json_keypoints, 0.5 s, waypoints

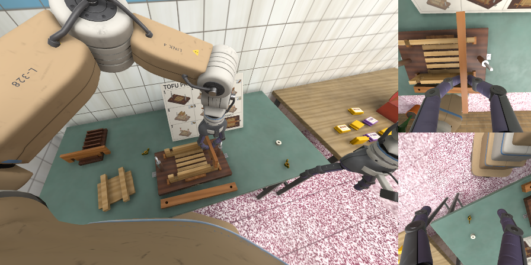R 330 -332 179, 0 0 -100, 0 100 0, 126, tips 0 -74 146, 0 74 147. L 379 46 152, 0 1 -100, 50 -86 -1, 5, tips 0 10 145, 0 -12 146. Base. Head 14 52. Camera 93 16 596, 60 15 -79, 25 -97 0
{"right": {"points": [329.9, -332.0, 298.8, 329.9, -405.2, 178.9, 329.9, -259.1, 178.7], "thumb": [0.0, -74.4, 146.1], "index": [0.0, 73.7, 146.7]}, "left": {"points": [379.2, 45.5, 272.4, 385.7, 35.5, 152.3, 372.9, 57.3, 152.4], "thumb": [0.0, 10.3, 145.2], "index": [0.0, -11.5, 146.0]}, "base": [0.0, 0.0, 0.000], "head": [0.248, 0.900]}

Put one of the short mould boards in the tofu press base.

{"left": {"points": [375.9, 45.0, 233.7, 382.2, 38.3, 113.6, 372.1, 55.5, 113.8], "thumb": [0.0, -11.4, 133.5], "index": [0.0, 21.0, 126.3]}}
